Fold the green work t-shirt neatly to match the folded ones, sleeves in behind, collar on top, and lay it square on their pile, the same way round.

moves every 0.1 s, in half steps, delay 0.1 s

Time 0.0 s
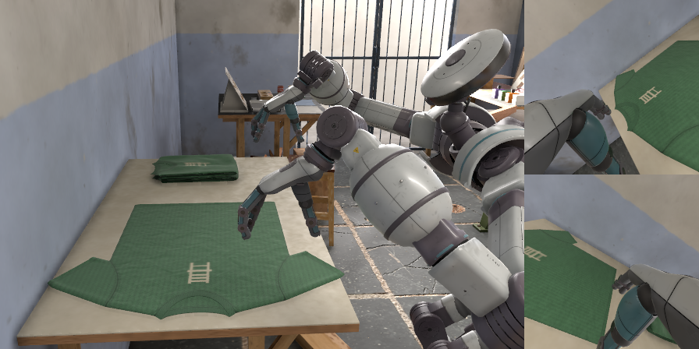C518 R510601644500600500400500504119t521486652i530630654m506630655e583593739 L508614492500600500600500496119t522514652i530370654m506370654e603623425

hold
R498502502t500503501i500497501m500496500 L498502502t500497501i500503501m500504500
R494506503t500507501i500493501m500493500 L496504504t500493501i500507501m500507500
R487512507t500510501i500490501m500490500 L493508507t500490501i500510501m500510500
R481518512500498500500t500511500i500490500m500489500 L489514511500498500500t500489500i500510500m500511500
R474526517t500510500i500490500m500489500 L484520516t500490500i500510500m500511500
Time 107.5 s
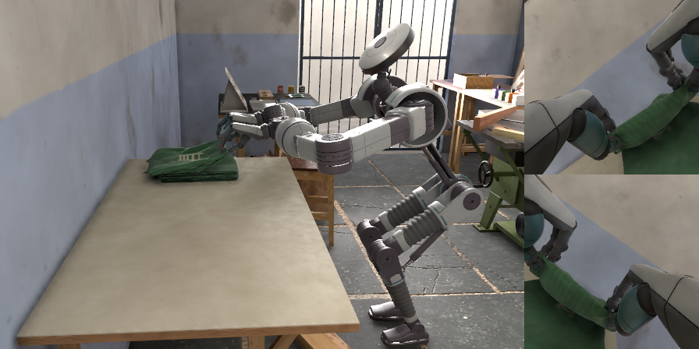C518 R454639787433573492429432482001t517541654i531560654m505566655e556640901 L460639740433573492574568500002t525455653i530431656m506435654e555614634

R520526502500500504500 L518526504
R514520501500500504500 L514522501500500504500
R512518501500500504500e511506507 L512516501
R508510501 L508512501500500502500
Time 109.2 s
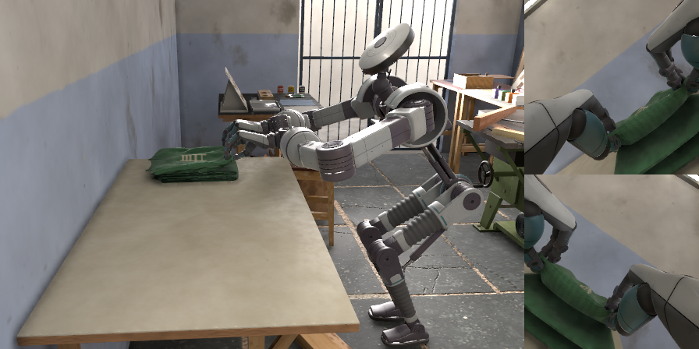C518 R459645787429570491432429483001t517541654i531560654m505566655e560644903 L465645741429570491570571500002t525455653i530431656m506435654e556619634

R508508501500500502500 L510508501
R510508501500500504500 L510508501500500504500
R512510501 L510510501
R512512501500500502500 L512512503498500502500
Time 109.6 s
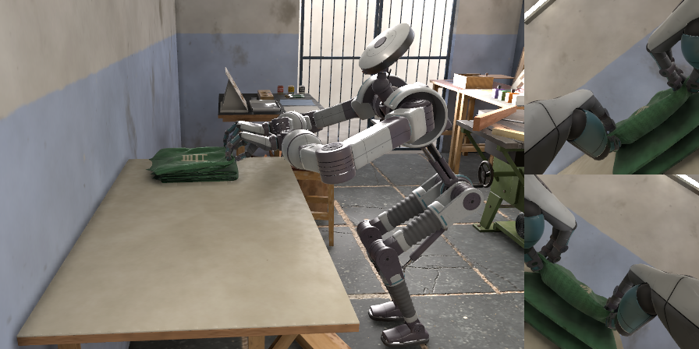C518 R461647788428568490433427483001t517542654i531560654m505566655e562646904 L466647741428568491569573500002t525455653i530431656m506435654e557621634

R510510503500500504500 L510510503498500502500e500502500
R508510503 L508512503500500504500e500502500
R506512501 L506510501
R506512501500500502500 L506510501
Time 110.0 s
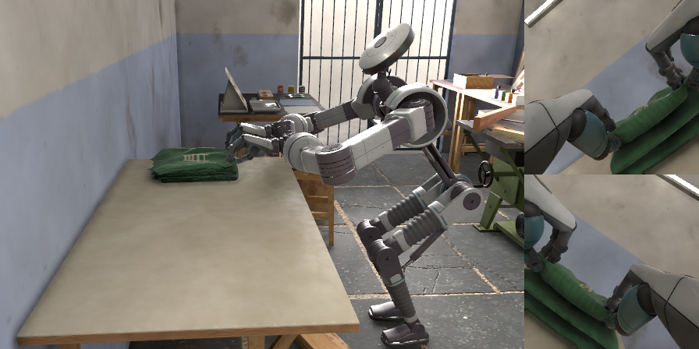C518 R462648788426567490435426483001t517542654i531560654m505566655e563647904 L468649741426567490567574500002t525455653i530431656m506435654e557621635

L504506500
R502502502
R502502500 L502502500
hold
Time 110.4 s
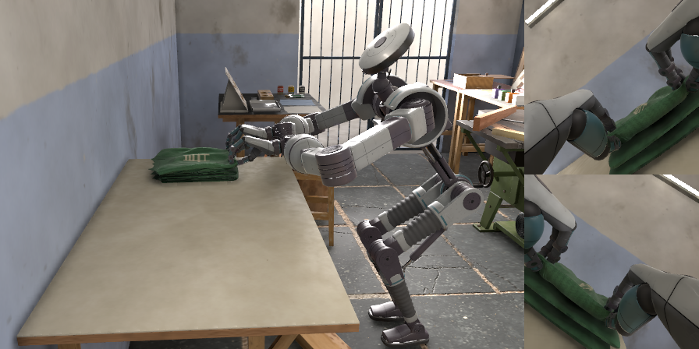C518 R463650788426566490436425483001t517542654i531560654m505566655e565648905 L469650741426567490567574500002t525455653i530431656m506435654e557623635

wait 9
L500500502500502500500
R500500500500500498500t507528490i498487494m502493495 Lt499476490i499519492m501504497
Rt505507497i499506500m501508498 Lt497496497i500499498m500490500
R502500500t505488499i499524501m501520500 L502498500t496515500i501483499m500480500
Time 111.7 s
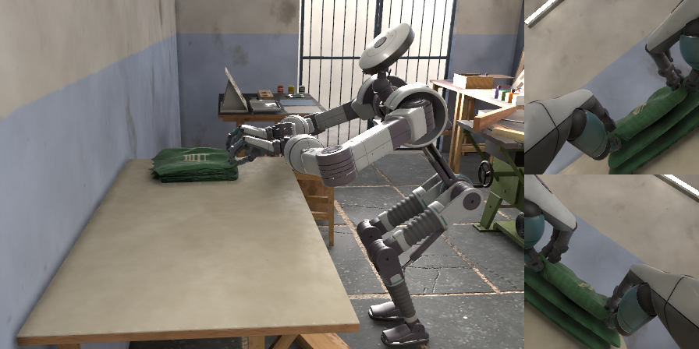C518 R463650788426567490435426483002t517542653i531561654m505566655e564648905 L469650742426567491567574499002t525455653i529431656m506434654e557623634

R504500500t504482500i500527500m500516499 Lt497520501i501479499m500483500
Rt503479501i500525499m500518500 L502498500t498522501i501479499m500482500
R504498500t500490501i500512499m500509500 L504500498t499511500i500491499m500491500
R504498500t500498500i500503499 L504502498500500500500t499509500i500498500
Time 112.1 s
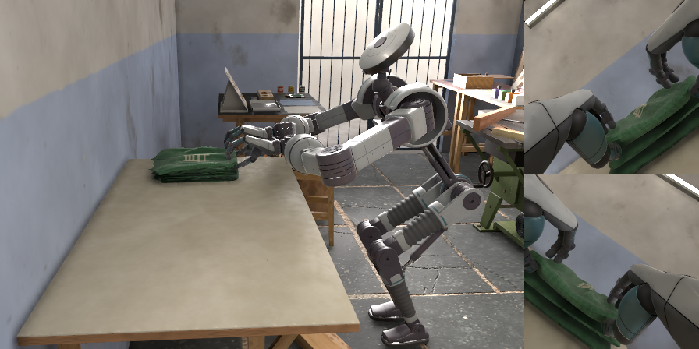C518 R463650788426567490435426483044t522525653i530590654m506588654e565648905 L469649742426567491567574499040t522470653i530409654m506411654e557622634

R504500500i500499500 L504502500t500506501
R504500500 L504502500t500505501
R506500501 L506502501i500501500
R506498501 L506500501t500501500
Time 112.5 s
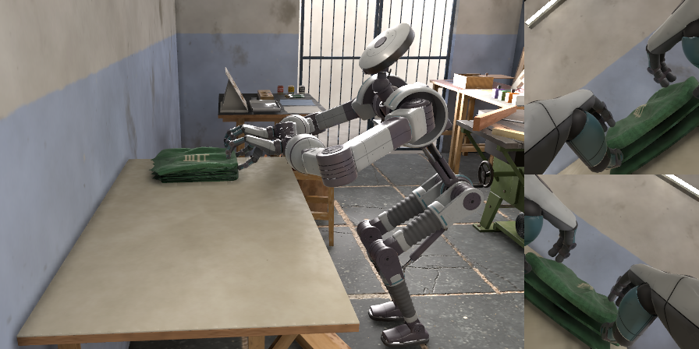C518 R464650788426567490435426483045t522525653i530591654m506591655e565648905 L470649742426567491567574499048t521477653i530409654m506409654e557623634

R508498501 L508498501t500498500
R510496501 L510496501t500497499
R512498501 L512498501t500497500
R514498501e501492506 L514498501
